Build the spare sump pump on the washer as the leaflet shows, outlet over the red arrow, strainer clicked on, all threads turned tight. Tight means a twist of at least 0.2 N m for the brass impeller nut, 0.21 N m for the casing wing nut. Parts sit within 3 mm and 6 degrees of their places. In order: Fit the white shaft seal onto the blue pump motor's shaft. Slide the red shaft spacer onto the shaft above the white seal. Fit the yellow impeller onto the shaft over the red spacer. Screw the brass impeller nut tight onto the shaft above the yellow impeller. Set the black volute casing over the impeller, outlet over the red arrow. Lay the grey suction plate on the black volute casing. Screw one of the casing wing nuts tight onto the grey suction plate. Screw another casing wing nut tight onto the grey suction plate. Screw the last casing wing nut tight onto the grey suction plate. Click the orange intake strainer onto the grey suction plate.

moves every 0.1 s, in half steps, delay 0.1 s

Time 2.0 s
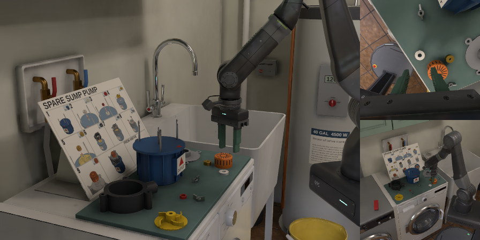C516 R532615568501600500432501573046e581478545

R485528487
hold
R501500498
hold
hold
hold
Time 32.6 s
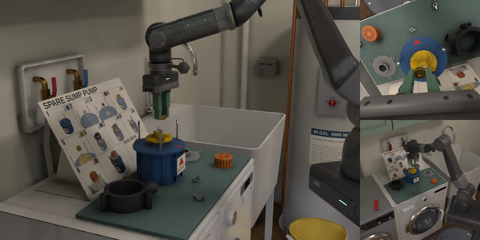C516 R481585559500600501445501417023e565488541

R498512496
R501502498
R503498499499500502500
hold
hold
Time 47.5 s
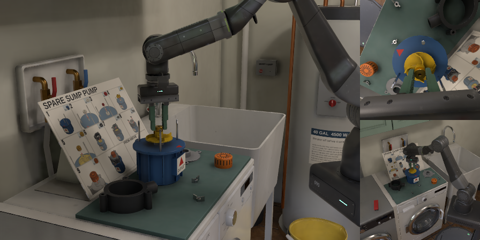C516 R480593558500600500402500482023e561491540

R503498499500612500500
R503498499500612500500
R503498499500612500500
R503498499500612500500
R503498499500612500500
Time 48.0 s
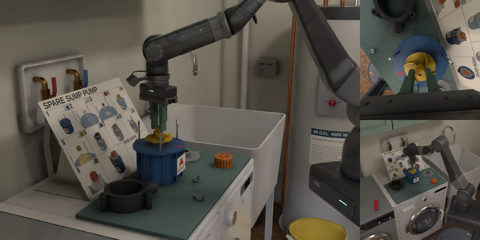C516 R480593558500600500436500577023e561491540

R503498499500612500500
R503498499500612500500
R503498499500612500500
R503498499500612500500
R503498499500612500500
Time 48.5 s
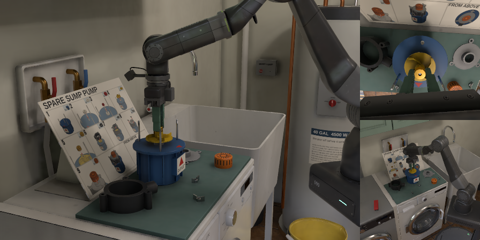C516 R480593558500600500535500594023e561491540

R501498498500612500500
R501498498500612500500
R501498498500612500500
R501498498500612500500
R501498498500612500500
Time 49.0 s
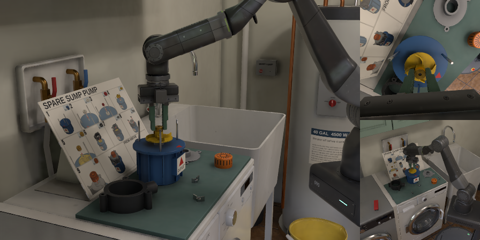C516 R480593558500600500599500516023e561491540

R501498498500612500500
R501498498500612500500
R501498498500612500500
R501498498500612500500
R501498498500604500510
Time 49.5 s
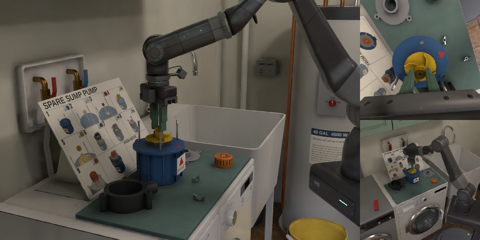C516 R480593558500600500562500422023e561491540

R501498498500566500509
hold
hold
R503500499500500500500
hold
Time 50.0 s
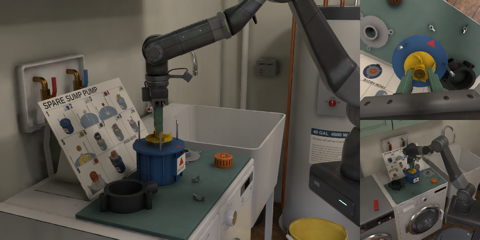C516 R480593558500600500516500401032e560491540

hold
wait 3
R503498499500452500500
R503498499500406500500
R503498499500390500500
R503498499500388500500
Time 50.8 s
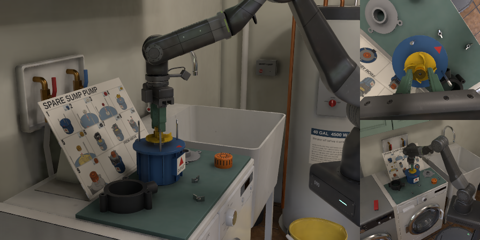C516 R480593558500600500558500418032e560491540

R503498499500388500500
R503498499500388500500
R503498499500388500500
R501498498500388500500
R501498498500388500500
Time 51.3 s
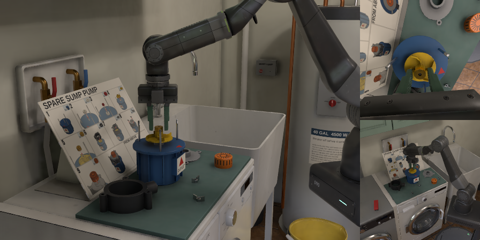C516 R480593558500600500599500510032e561491540

R503498499500388500500
R503498499500388500500
R503498499500388500500
R503498499500388500500
R503498499500388500500
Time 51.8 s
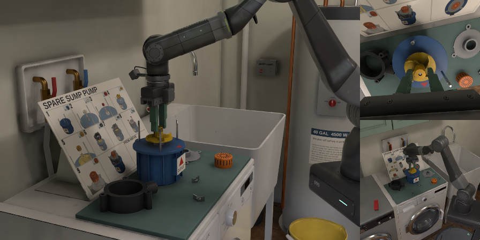C516 R480593558500600500540500592032e561491540

R501498498500388500500
R501498498500388500500
R503498499500388500500
R503498499500388500500
R503498499500388500500
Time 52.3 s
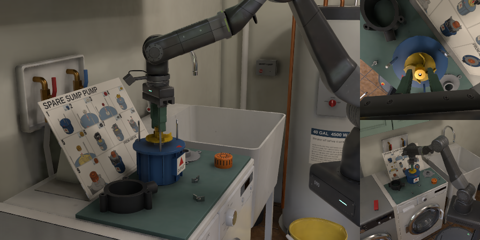C516 R480593558500600500440500580032e561491540

R503500499502388501500
R503500499502388501500
R503498499500388500500
R501498498500388500500
R501498498500390500500
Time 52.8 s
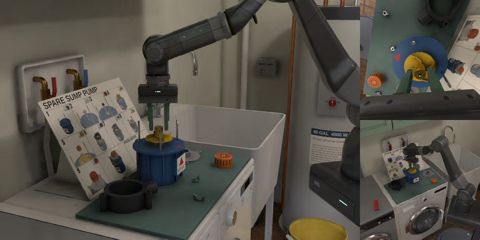C516 R480593558500600500401500487032e561491540

R503498499500388500500
R503498499500396500468
R503498499500436500500
R503498499500476500500
hold
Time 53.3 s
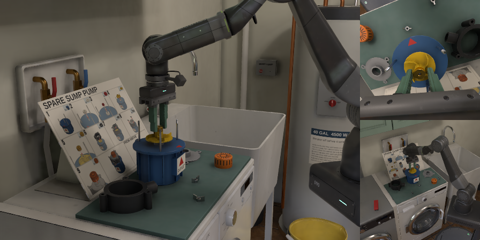C516 R480593558500600500442500419030e560491540

hold
hold
R501498498500510500500
R501498498500548500500
R501498498502588501500
R503498499502608501500
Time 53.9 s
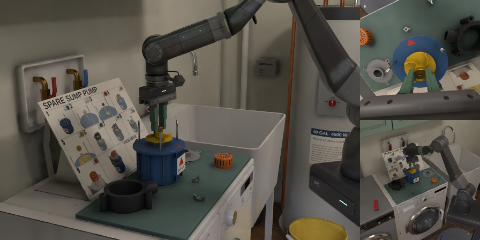C516 R480593558501600500430500428023e560491540

R503498499500612500500
R501498498500612500500
R501498498500612500500
R501498498502612501500
R501498498500612500500
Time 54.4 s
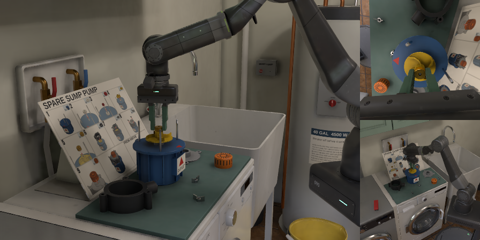C516 R480593558500600500403500524023e560491540

R501498498499612502500
R503498499500612500500
R503498499500612500500
R503498499502612501500
R503498499502612501500
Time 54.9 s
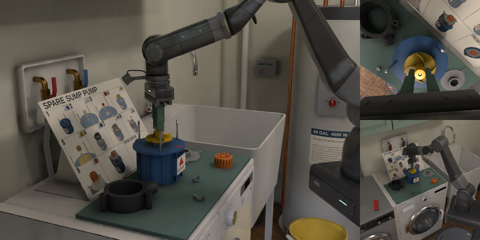C516 R480593558500600500473500596022e560491540

R503498499500612500500
R503498499500612500500
R503498499500612500500
R504498498500612500500
R504498498500612500500
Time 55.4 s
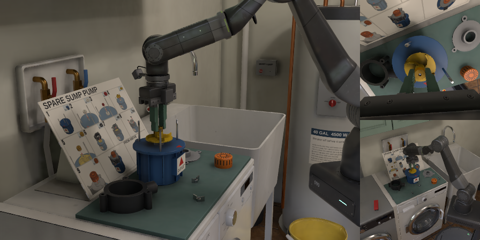C516 R480593558500600500570500571022e560491540

R502498497500612500500
R501498498500612500500
R501498498500612500500
R501498498500612500500
R501498498500612500500
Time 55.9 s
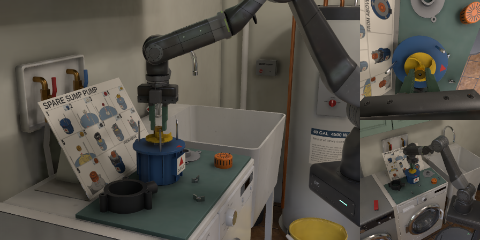C516 R480593558500600500596500474022e560491540

R501498498500612500500
R501498498500612500500
R501498498500604500510
R501498498500566500500
hold
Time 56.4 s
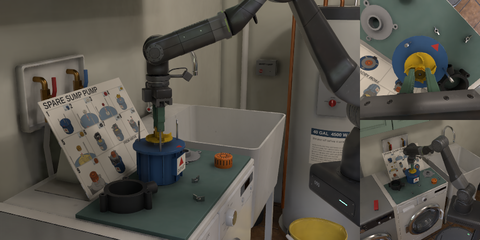C516 R480593558500600500527500404022e561491540

hold
R503500499500492500500
R503498499500456500500
R503498499500418500500
R503498499500400500500
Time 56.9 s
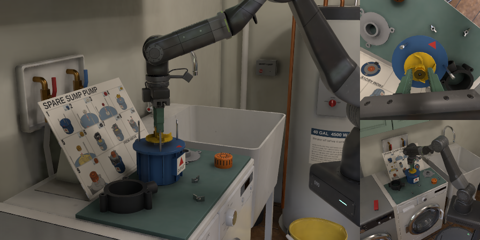C516 R480593558500600500530500405032e560491540

R503498499500396500500
R503498499500396500500
R501498498500396500500
R501500498500396500500
R503500499500396500500
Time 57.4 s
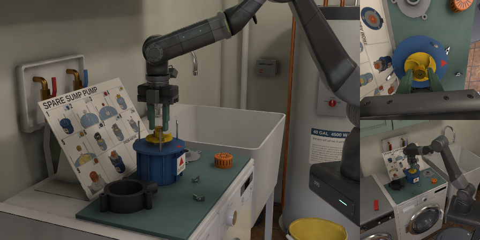C516 R480593558500600500596500470032e560491540

R503498499500396500500
R503496499500396500500
R503498499500396500500
R503498499500396500500
R503498499500396500500
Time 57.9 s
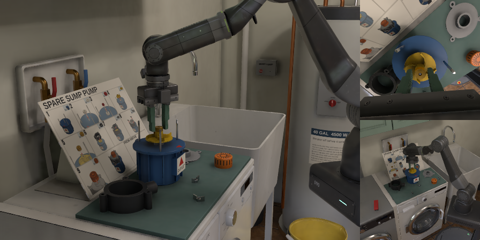C516 R480593558500600500578500563032e560491540

R503498499500396500500
R503500499500396500500
R501498498500398500500
R501498498500398500500
R503498499500396500500
